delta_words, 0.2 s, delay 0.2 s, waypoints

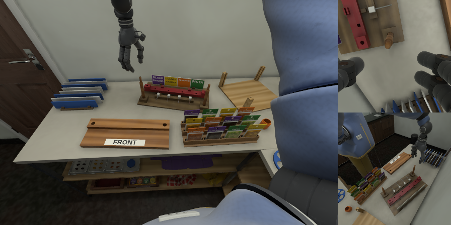R -183 366 683, 1 100 0, -44 0 -90, 73, tips 0 -55 177, 15 41 178, -15 41 178. Base. Camera 635, 0 74 68, 100 0 0

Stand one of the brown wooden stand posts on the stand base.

R right 15 down 40 away 15 ccw 14 close 28t500518500i500488500m500488500
